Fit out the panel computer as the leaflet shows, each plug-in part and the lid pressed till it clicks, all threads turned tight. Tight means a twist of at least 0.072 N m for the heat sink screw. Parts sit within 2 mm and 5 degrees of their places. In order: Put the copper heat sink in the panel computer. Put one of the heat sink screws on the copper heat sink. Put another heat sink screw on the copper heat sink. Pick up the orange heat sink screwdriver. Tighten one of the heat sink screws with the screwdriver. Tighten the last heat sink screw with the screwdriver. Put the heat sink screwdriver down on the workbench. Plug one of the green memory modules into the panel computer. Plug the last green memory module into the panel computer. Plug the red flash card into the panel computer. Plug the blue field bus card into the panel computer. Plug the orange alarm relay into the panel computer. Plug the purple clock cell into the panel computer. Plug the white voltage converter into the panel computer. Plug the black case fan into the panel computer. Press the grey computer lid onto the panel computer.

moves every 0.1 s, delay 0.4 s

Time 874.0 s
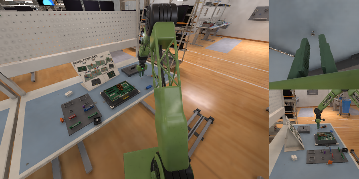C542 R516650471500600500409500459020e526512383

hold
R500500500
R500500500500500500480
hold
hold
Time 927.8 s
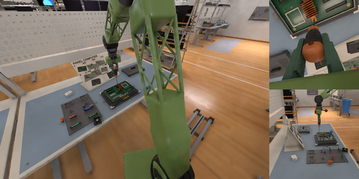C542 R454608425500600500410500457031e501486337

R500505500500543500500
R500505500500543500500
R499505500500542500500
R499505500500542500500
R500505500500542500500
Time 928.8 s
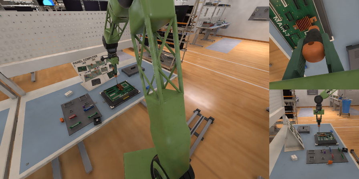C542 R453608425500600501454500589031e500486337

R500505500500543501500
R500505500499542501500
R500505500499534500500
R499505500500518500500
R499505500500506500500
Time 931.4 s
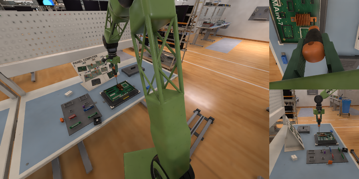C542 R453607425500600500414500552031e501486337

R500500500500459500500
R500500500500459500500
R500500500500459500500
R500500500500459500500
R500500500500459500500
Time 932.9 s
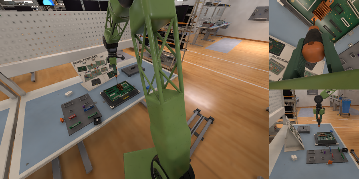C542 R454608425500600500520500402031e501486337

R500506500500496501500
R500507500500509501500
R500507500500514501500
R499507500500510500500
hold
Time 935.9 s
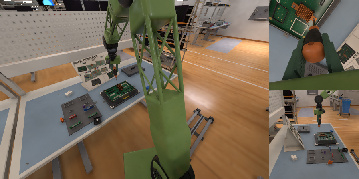C542 R453608425500600501401500510031e501486337

R499506499500537501500
R499506500499537501500
R499506500499537500500
R499506500499537501500
R500506500500537501500
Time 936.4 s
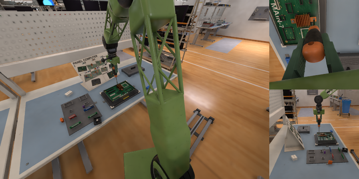C542 R453608425501600501429500570031e500486337

R499506500499538501500
R499506500499538501500
R499506500500537501500
R499506500500537501500
R499506500500537501500
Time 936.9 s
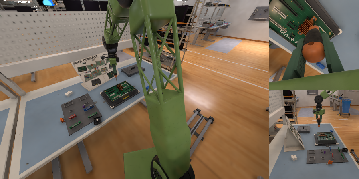C542 R453608425501600501488499599031e500486337

R500506500499535501500
R499506500499522501500
R499506500
R499506500500502501500
hold
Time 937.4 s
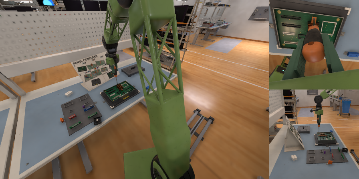C542 R453608425501600501554499584031e500486337

hold
R499503501499501501500
R500501501499499502500
R500501500499485502500
R499501500500469501500
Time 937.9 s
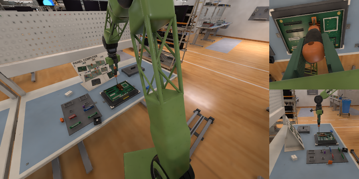C542 R453608425501600501569499573031e500486337

R499501500500461501500
R499501499499459501500
R499501499500459501500
R499501499500459501500
R500501499499459501500
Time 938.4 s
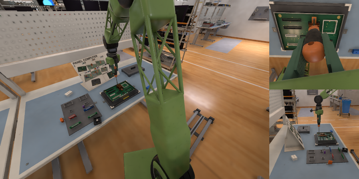C542 R453608425500600500550500586031e501486337

R500501500499459501500
R500501499499459501500
R500501499500459501500
R500501499500459501500
R500501500499459501500
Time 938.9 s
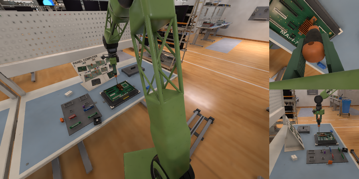C542 R453608425500600500476500597031e501486337

R500501500499459501500
R500501499500459500500
R500501499500459500500
R500501500499459501500
R500501500499459501500
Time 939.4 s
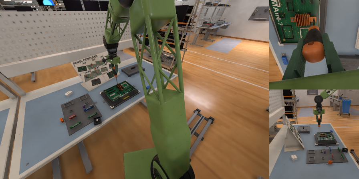C542 R454608425499600500415500553031e501486337

R500501500500459500500
R500501500500459500500
R500501500500459501500
R500501500500459501500
R500501500500459501500
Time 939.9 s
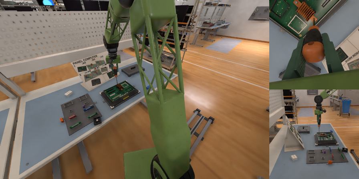C542 R454608425499600500402499479031e501486337

R500501501500459501500
R500501501500459501500
R499501501500459500500
R499501500500459501500
R500501500500459501500
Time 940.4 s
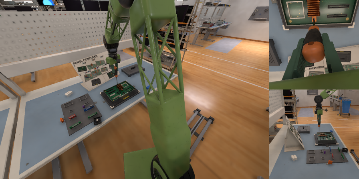C542 R454608425500600500445499417031e501486337

R500501500500459501500
R499501501500459501500
R499502501500459501500
R499502500500464501500
R499505500500479501500
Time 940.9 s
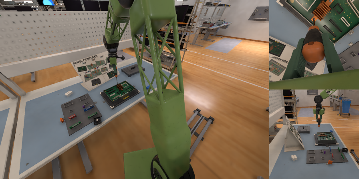C542 R454608425500600499518499402031e501486337

R499508500500496501500
R499509500500509501500
R499509500500514501500
R499509501499510501500
hold
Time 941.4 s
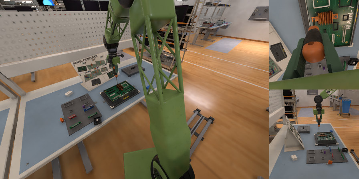C542 R454608425500600500574500432031e501486338

hold
hold
R499509500500515501500
R499509500500531500500
R499509500500537500500
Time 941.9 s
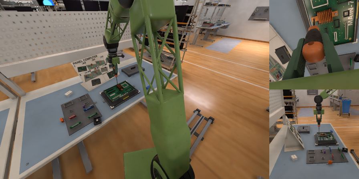C542 R454608426500600499564500423031e501486338

R500509500499537501500
R500509500499537501500
R499509500499537500500
R499509500499537500500
R500509500500538501500
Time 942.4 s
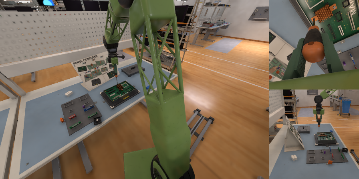C542 R454608425500600500534500406031e501486338

R500509500499538500500
R499509500499537500500
R499509500499537500500
R499509500500537500500
R499509500499537500500
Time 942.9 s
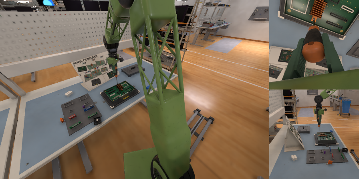C542 R454608425499600500468500405031e501486337

R500509500499538500500
R500509500499538501500
R499509500499537500500
R499509500499537500500
R499509500499537500500
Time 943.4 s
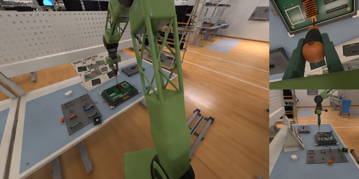C542 R454608425500600500416500446031e501486337

R500509500499537500500
R499509500499537500500
R499509500499538500500
R499509500499538500500
R499509500499537500500
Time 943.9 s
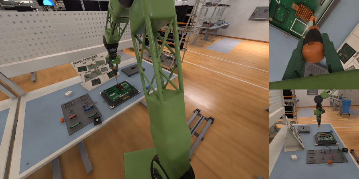C542 R454608425500600500401500511031e501486337

R499509500499537501500
R499509500499537501500
R499509500499537500500
R499509500499538500500
R499509500499538501500
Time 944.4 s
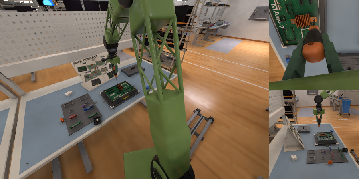C542 R453608425500600500430500571031e500486338

R499509500499537501500
R499509500499537500500
R499509500499537501500
R499509500499537501500
R499509500499538501500
